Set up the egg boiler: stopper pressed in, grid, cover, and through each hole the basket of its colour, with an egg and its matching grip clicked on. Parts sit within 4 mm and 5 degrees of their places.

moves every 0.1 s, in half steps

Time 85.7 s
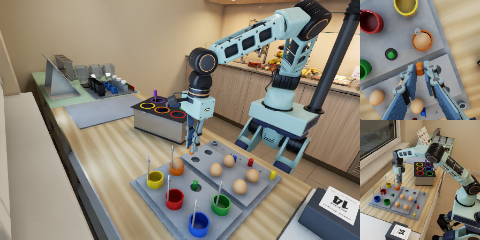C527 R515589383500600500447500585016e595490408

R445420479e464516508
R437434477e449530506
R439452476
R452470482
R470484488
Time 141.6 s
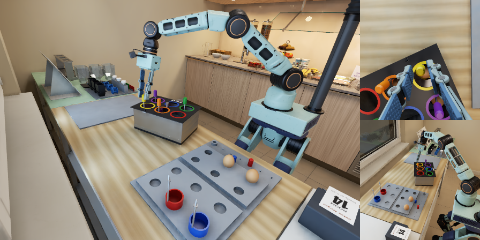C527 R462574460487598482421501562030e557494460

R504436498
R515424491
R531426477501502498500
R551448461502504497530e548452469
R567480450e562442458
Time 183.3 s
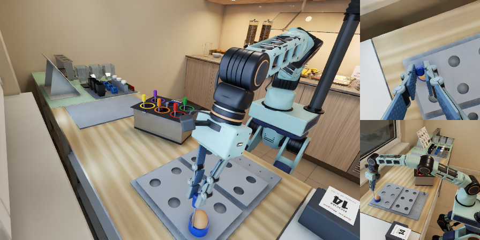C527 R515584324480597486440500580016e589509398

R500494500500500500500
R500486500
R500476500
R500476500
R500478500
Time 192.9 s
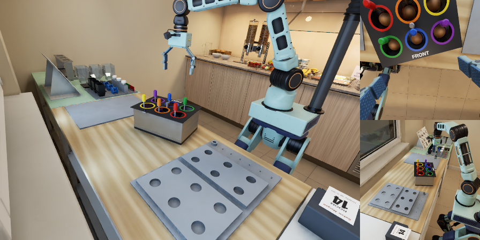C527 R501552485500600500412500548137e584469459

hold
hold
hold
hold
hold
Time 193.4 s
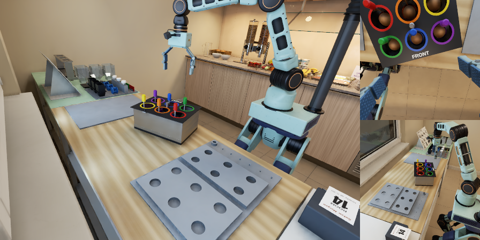C527 R501552485500600500412500548137e584469459

done
